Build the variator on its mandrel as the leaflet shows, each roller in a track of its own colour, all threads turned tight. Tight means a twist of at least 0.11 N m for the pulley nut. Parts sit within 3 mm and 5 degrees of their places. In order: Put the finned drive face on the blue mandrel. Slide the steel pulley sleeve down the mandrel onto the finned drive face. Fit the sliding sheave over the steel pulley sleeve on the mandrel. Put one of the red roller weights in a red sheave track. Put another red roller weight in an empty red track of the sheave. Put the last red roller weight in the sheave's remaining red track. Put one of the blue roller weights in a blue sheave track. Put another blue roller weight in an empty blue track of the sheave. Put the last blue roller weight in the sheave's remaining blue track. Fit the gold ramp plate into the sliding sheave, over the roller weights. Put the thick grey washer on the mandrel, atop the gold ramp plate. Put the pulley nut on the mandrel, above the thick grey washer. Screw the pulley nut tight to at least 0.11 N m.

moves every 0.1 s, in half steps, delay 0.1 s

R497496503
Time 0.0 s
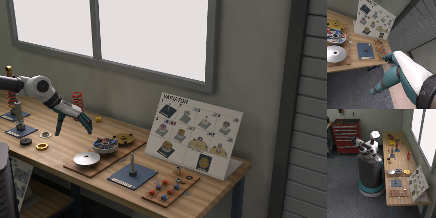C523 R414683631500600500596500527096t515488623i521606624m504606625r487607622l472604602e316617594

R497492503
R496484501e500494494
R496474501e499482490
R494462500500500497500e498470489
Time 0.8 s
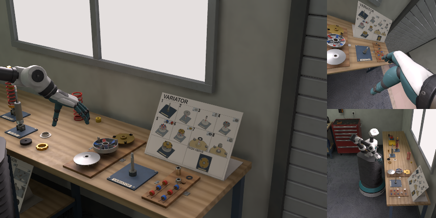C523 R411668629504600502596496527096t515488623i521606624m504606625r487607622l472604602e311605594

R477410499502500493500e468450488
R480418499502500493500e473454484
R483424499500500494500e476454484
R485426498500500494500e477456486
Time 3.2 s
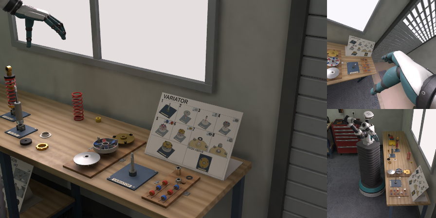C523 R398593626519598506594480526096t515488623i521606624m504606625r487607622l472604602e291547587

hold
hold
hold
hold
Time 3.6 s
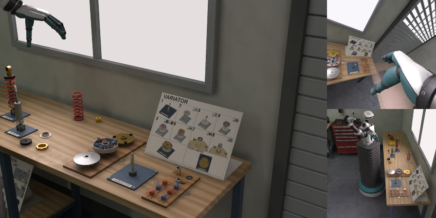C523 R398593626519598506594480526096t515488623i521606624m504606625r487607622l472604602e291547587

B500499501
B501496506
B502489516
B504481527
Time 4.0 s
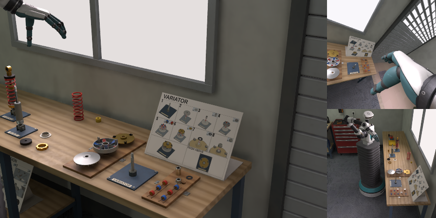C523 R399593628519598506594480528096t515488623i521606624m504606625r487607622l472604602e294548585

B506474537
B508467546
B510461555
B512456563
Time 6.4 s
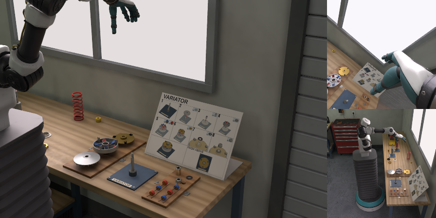C523 R460593679509598518544480587096t515488623i521606624m504606625r487607622l472604602e416547574

hold
hold
hold
hold
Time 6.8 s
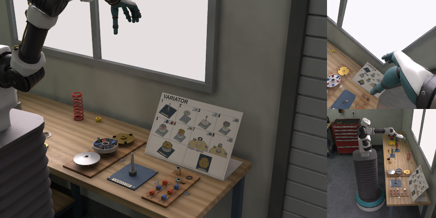C523 R460593679509598518544480587096t515488623i521606624m504606625r487607622l472604602e416547574

hold
hold
R500498503
R500502503
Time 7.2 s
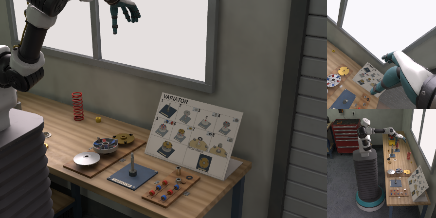C523 R460593679509598518544480587096t515488623i521606624m504606625r487607622l472604602e416547574

R501506502497498500500
R501512502496496501500
R504518502496494501500
R506524500496494501500
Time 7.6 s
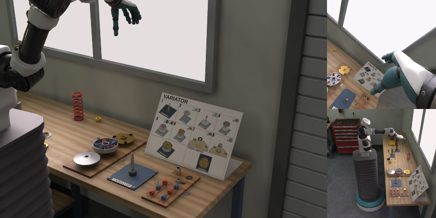C523 R461596679508598516543482589096t515488623i521606624m504606625r487607622l472604602e419549573

R507530499493492501500
R509536498493492501500
R508540501493490501500
R508544501490490501500
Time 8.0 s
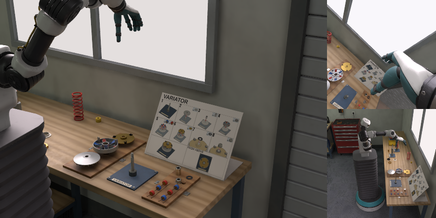C523 R463603678506599512538486592096t515488623i521606624m504606625r487607622l472604602e428555572

R508550501490488501500
R507556499490486501500
R507560502491486502500
R508562501492486499500
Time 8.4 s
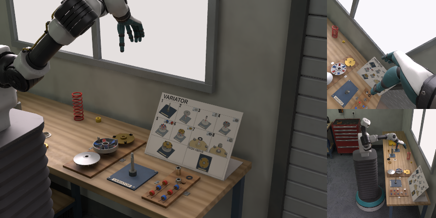C523 R465614677504600506529493595096t515488623i521606624m504606625r487607622l472604602e438564572

R504564502492486499500
R501568502492484499500
R500570503493484501500
R498574504494484500500
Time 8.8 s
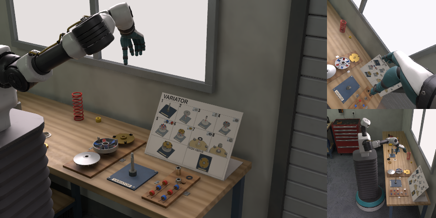C523 R466628676504600501519498598096t515488623i521606624m504606625r487607622l472604602e449580572

R497574505494484500500
R492576507496484498500
R489574509496484498500
R485574510497486500500
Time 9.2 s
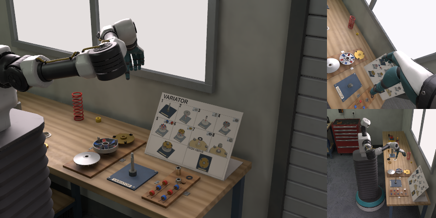C523 R465644677504600499508500600096t515488623i521606624m504606625r487607622l472604602e457601573

R484572509497488497500e518610514
R479572510499488498500e515632511
R478570511499488498500e505628514
R475568511500490500500e493618514
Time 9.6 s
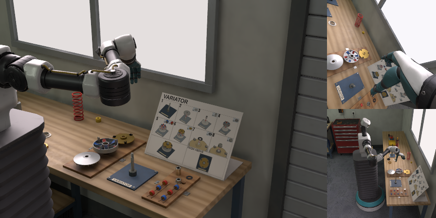C523 R462659678505600498500502600096t515488623i521606624m504606625r487607622l472604602e460623575

R472564511502492499500e486612518
R470562511502494499500
R468558509502494499500
R467556511
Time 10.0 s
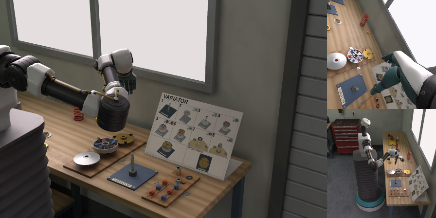C523 R457672680505600500495500600096t515488623i521606624m504606625r487607622l472604602e456645579

R467552508
R465548509501500502500
R466544506
R464540505501500502500
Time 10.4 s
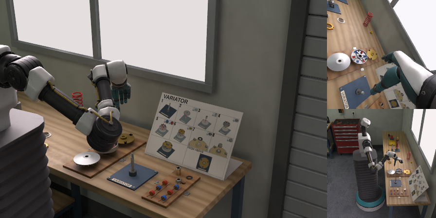C523 R451682681504600501495500600096t515488623i521606624m504606625r487607622l472604602e446665583

R466536503501502502500
R467534502
R469530501500502503500
R470526499500504503500
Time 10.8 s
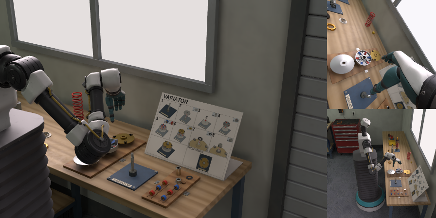C523 R445689681503600501496499600096t515488623i521606624m504606625r487607622l472604602e436677586

R472522501
R472520501498504501500
R476518500
R479514500498504501500
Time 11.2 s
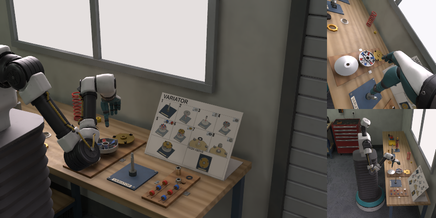C523 R440693680502600501498499600096t515488623i521606624m504606625r487607622l472604602e426685589

R482512500500504503500
R483510499
R486506499498502501500
R487504501
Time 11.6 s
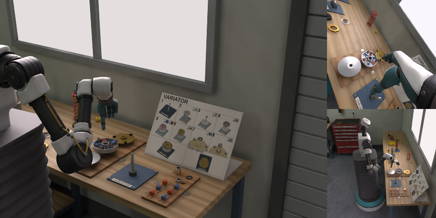C523 R437696680500600500500500600096t515488623i521606624m504606625r487607622l472604602e420689590

hold
hold
hold
hold
hold
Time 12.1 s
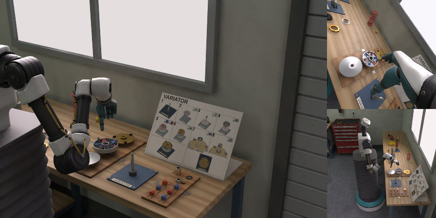C523 R436696680500600500501500600096t515488623i521606624m504606625r487607622l472604602e418690591

R495496504
hold
hold
hold
hold
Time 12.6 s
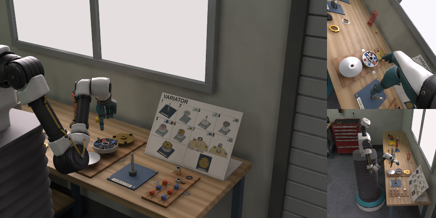C523 R436696680500600500501500600096t515487623i521606624m504606625r487607622l472604602e418690592

Rt500498500i500503499m500501500
Rt500492496i500510495m500506497r500503499l500501499
Rt500484491i500516491m500511493r500509495l499506496
Rt501480487i500520485m500519487r500518488l498513490
Rt502483487i500517487m500518486r500520485l498517486
Rt499490491i500510490r500514489l498515485
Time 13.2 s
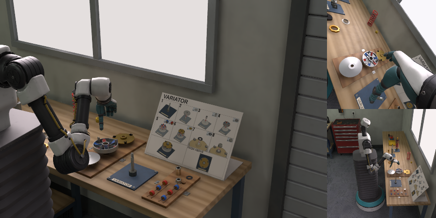C523 R436696680500600500501500600096t516468611i521625612m504624614r487623611l470615594e418690592

Rt500496496i500505495m500506495r500508493l499509490
Rt497499498l500504495
Rt500502501i500496502m500498502r500497502l501499501
R494514502496488498500t500504504i500494504m500495504r500495504
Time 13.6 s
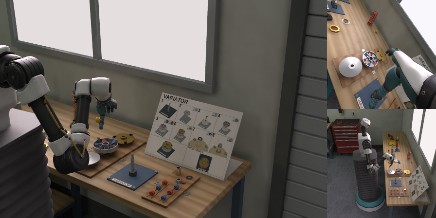C523 R436696680500600500501500600096t514464607i521629608m504630609r487630605l470622587e418690592

R487534503490474498500i500495504m500495504r500495504
R483550505487462498500t500504504
R478554506487456498500t500503501m500499500r500499501
R476556505490454498500t500499499m500500501
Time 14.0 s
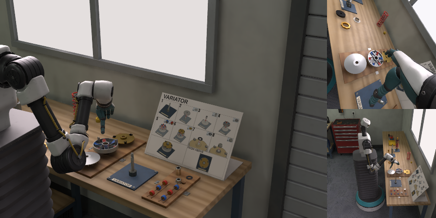C523 R433705680502600493478507597096t515469611i521624612m504625613r487625609l471620590e413693597

R473552508494454500500t500501500i500498501m500499500
R470550508496456501500t500507504i500495502m500497501
R468548509497456503500t500499500i500500501m500499500
R468546509500458503500t500499500i500501500
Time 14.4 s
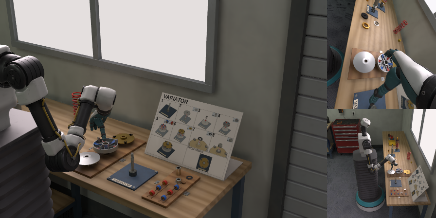C523 R428716681505599491450510586096t515472613i521621613m504623613r487625609l471620590e406696603

R467544511504458505500t500502502i500498501m500499501
R467544511504462505500t500499500i500501499m500501500
R467544511504464505500
R467544511505466506500
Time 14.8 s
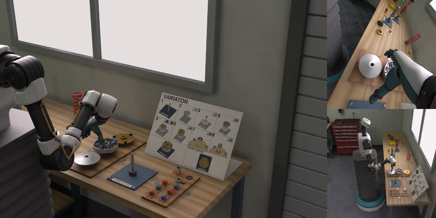C523 R422725683504600494428507569096t515470613i521623613m504624614r487625609l471620590e400698608

R468544509505470506500
R470546508505474506500
R474546507505478503500
R480546504505484503500
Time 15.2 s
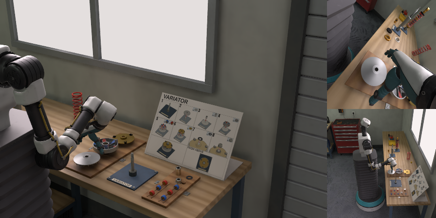C523 R416734685501600498416501555096t515469612i521624612m504624613r487625609l471620590e395698611

R484544500504490502500
R490532498
R494516500500498500500
hold
